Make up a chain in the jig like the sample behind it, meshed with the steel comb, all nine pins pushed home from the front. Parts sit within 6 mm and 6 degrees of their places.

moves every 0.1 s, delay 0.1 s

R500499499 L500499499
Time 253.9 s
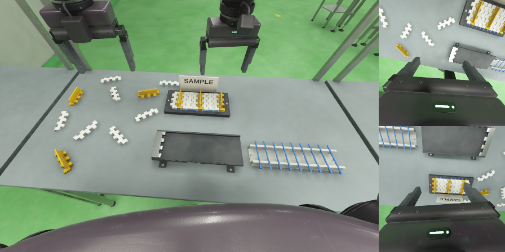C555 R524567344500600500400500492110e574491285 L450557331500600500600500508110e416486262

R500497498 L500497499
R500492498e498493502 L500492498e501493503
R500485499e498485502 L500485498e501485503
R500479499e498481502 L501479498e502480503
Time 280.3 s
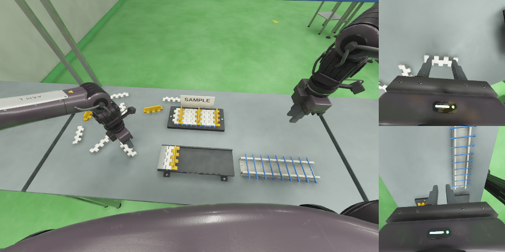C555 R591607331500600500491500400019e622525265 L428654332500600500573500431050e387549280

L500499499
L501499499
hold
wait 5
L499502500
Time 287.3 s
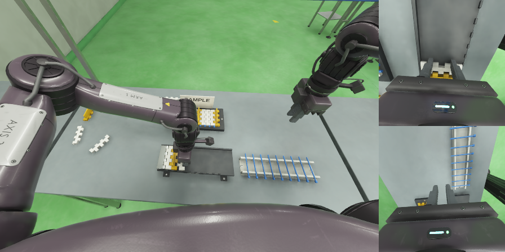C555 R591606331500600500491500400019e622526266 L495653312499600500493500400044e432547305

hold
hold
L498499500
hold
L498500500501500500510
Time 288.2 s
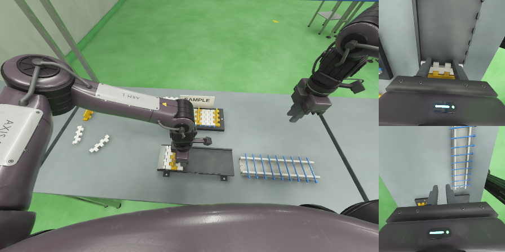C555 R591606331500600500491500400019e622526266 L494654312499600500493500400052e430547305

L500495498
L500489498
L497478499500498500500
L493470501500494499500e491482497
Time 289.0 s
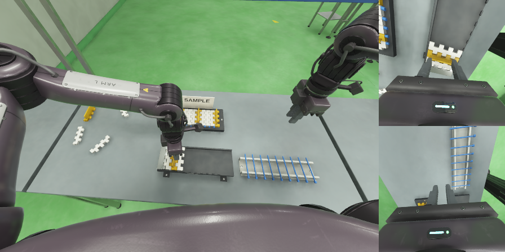C555 R591608331500600499491499400019e622526266 L484640315499600500518501402050e420540302

L449499511500465500500
L450500510500465500500e462502479
L451500510500466500500e466501478
L451500510500466500500e468503477
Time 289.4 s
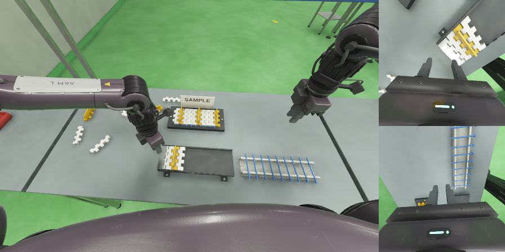C555 R591607331500600500491500400019e622526266 L462639320500600500566500425050e403540293

L450503511500465500500e473504478
L449508510500466500500
L449510511500466500500
L450511511500465500500
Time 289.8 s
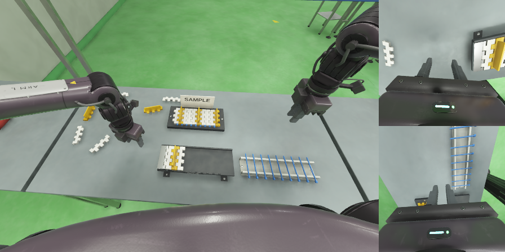C555 R591606331500600500491500400019e622526266 L440641325500600500595500470050e389542283

L450511511500465500500
L450511511500466500500
L451511510500466500500e492506489
L451511510500466501500e495503494
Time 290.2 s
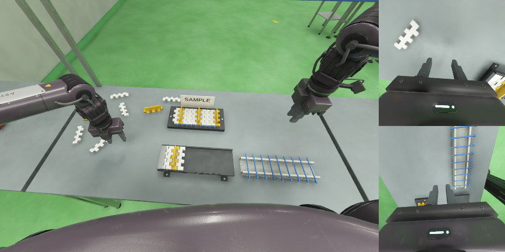C555 R591606331500600500491500400019e622526266 L418646330501600499597500523050e382547274

L450511511500466501500
L452511510501466500500
L457510509501470500500
L465509507500476500500
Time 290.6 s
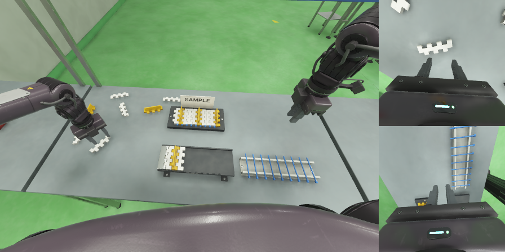C555 R591607331500600500491500400019e622526266 L396652335501600500572500569050e380550270

L477506504500484501500
L490502502500492501500
L497500501
L500499500501500500500
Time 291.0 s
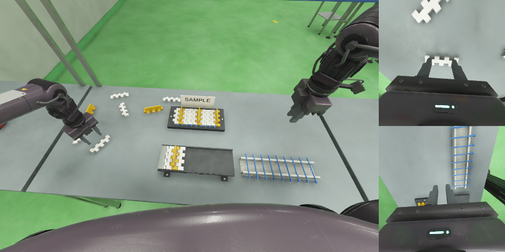C555 R591606331500600500491500400019e623526266 L388654337500600499556501583050e380552271

hold
hold
L500500499500500500500
hold
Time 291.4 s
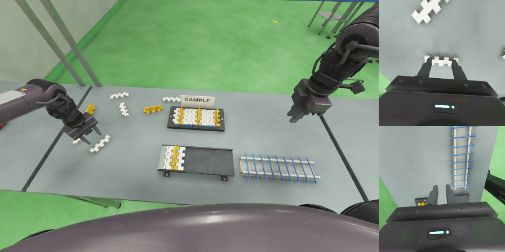C555 R591606331500600500491500400019e623526266 L388654338500600500556500583050e380552271

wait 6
L501499499
hold
hold
hold
L500501499
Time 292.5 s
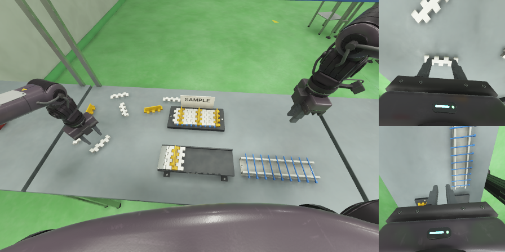C555 R591606331500600500491500400019e622526266 L388654338500600500556500583050e380552271

L500505499500499500500
L499511499
L499515499
L500517498
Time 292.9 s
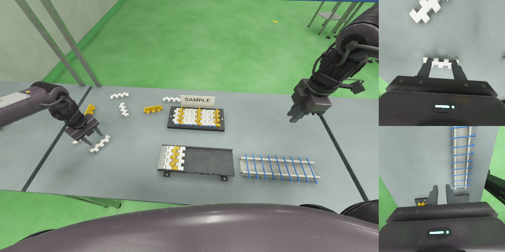C555 R591606331500600500491500400019e622526266 L388658338500600499556500583050e381554272

L500516498
L500511498
L500506499e504501505
L500502499
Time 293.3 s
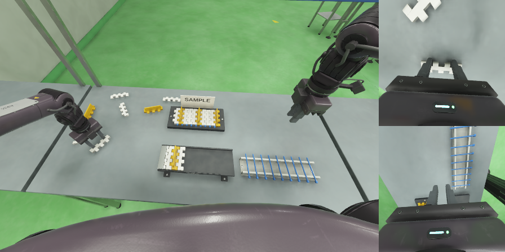C555 R591606331500600500491500400019e623526266 L388664337500600499556500583050e382557273

hold
hold
L500499499501500500484
hold
hold
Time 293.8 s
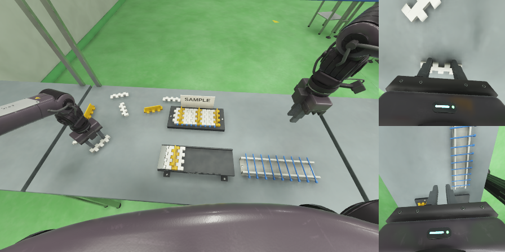C555 R591606331500600500491500400019e622526266 L388664337500600500556500583050e382556273

hold
hold
hold
hold
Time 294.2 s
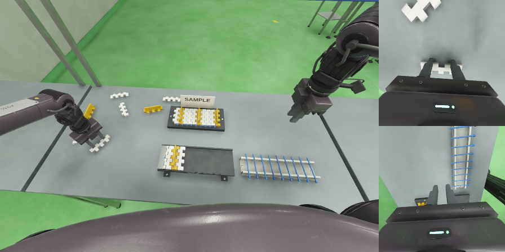C555 R591606331500600500491500400019e622526266 L388664337500600500556500583044e382556273

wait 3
L503497498500502500500
L509494497500506500500
L521489494500513500500
L534484492500521500500
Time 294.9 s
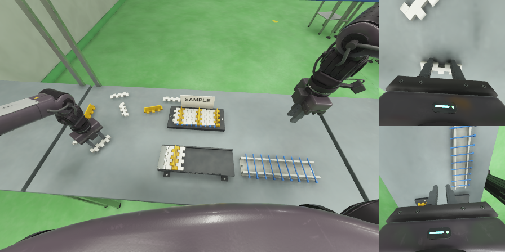C555 R591606331500600500491500400019e623526266 L389663337500600500559500581043e382555273

L545481489500528500500
L552481487501533499500e502489505
L554481487500535499500e506489509
L554481487500535499500e508490513
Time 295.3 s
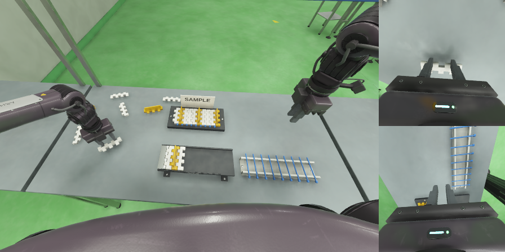C555 R591606331500600500491500400019e622526266 L408656333501600501586499550043e381551272

L554482486500534499500e511490515
L553482486500534499500e516489519
L554481487500534499500
L554481487499534499500
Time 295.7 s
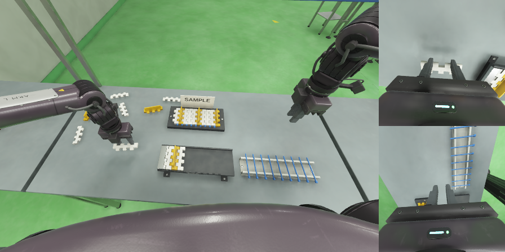C555 R591607331500600500491500400019e622526266 L432648327502600500600498498043e385546278

L553484486499535499500
L553488486500535499500
L553493486500534499500e536493527
L553497487499534499500e540494527
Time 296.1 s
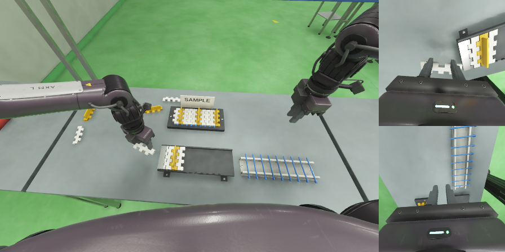C555 R591607331500600499491500400019e622526266 L456641322503600498585497447043e396543288

L553499487499534499500e543497525
L553499486500534499500e546497522
L553499486500534499500
L551500487500534500500
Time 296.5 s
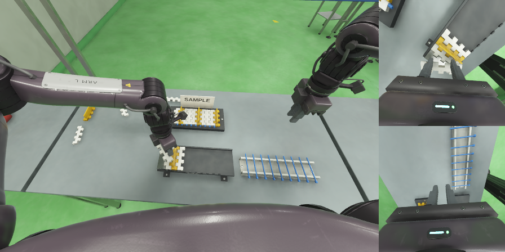C555 R591606331500600500491500400019e622526266 L480640316502600496546496411043e415540299

L546505488500530500500
L538510489499525499500
L523516493500516499500
L510519497500508499500
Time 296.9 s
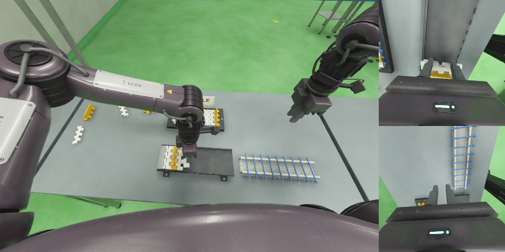C555 R591606331500600500491500400019e621526266 L501643311500600494500494400043e435542305

L503515498
L500509499
L499504499501500500500
hold
